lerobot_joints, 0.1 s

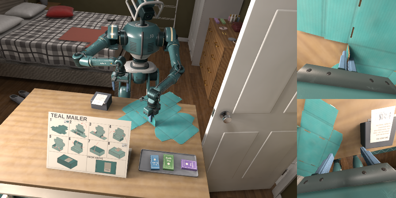R joints 72 42 -72 116 80 -100 81, 399 -148 155, 0 0 -100, -17 -99 0, 84. L joints 68 6 -74 49 65 -86 -100, 577 58 36, 0 0 -100, -63 78 0, 2. Torso joints 428. Base. Camera 1552 -88 973, -78 9 -61, 7 100 7
{"right_j1.pos": 71.6, "right_j2.pos": 41.7, "right_j3.pos": -72.3, "right_j4.pos": 115.8, "right_j5.pos": 79.8, "right_j6.pos": -100.5, "right_j7.pos": 80.8, "right_grip.pos": 76, "left_j1.pos": 68.3, "left_j2.pos": 5.6, "left_j3.pos": -73.5, "left_j4.pos": 49.0, "left_j5.pos": 64.7, "left_j6.pos": -86.3, "left_j7.pos": -99.9, "left_grip.pos": 2, "t1.pos": 427.7, "forward.pos": 0.0, "left.pos": 0.0, "turn_left.pos": 0.0}

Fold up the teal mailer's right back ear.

{"right_j1.pos": 71.6, "right_j2.pos": 41.6, "right_j3.pos": -72.3, "right_j4.pos": 115.8, "right_j5.pos": 79.8, "right_j6.pos": -100.5, "right_j7.pos": 80.8, "right_grip.pos": 76, "left_j1.pos": 67.0, "left_j2.pos": 7.6, "left_j3.pos": -74.6, "left_j4.pos": 57.4, "left_j5.pos": 65.2, "left_j6.pos": -87.5, "left_j7.pos": -107.7, "left_grip.pos": 0, "t1.pos": 427.8, "forward.pos": 0.0, "left.pos": 0.0, "turn_left.pos": 0.0}
